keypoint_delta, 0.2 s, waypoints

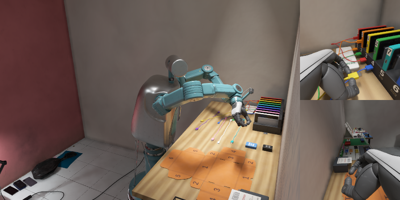R 459 554 1092, 45 71 -55, -75 -4 -66, 2, tips 17 35 107, 18 60 108, 6 43 74. L 701 754 1749, 54 79 -29, -47 0 -88, 4, tips 18 -32 107, 18 -59 108, 7 -44 65. Base. Camera 804, -2 34 94, 100 5 0

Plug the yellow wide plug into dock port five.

R500500500497501497504501503t500500500i501500500m500500500 L526519481501500499498500490t500497499i501505498m500500500 B500500500
